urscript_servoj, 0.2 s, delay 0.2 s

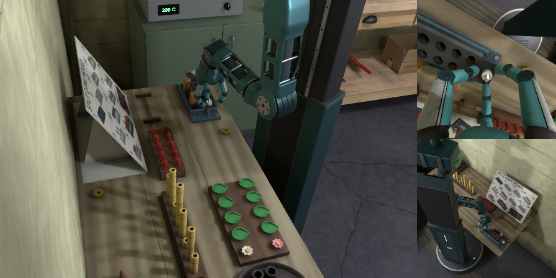R joints 99 -13 114 -18 -63 -156, 3 -282 895, -6 -1 -100, 52 85 -4, 36, tips 0 -25 152, 23 13 153, -24 14 151. Torso joints 811. Base. Camera 910 544 1741, -57 -51 -64, -70 71 6
servoj([1.7363, -0.2250, 1.9904, -0.3157, -1.0979, -2.7189])
rq_move(192)
set_thumb([0.000, -0.025, 0.152])
set_index([0.023, 0.013, 0.153])
set_middle([-0.024, 0.014, 0.151])
set_torso([0.811])
set_base([0.000, 0.000, 0.0000])

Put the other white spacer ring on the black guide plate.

servoj([1.7340, -0.2258, 2.0078, -0.3156, -1.1144, -2.7224])
rq_move(176)
set_thumb([0.000, -0.030, 0.152])
set_index([0.026, 0.015, 0.152])
set_middle([-0.033, 0.019, 0.154])
set_base([0.000, 0.000, 0.0001])
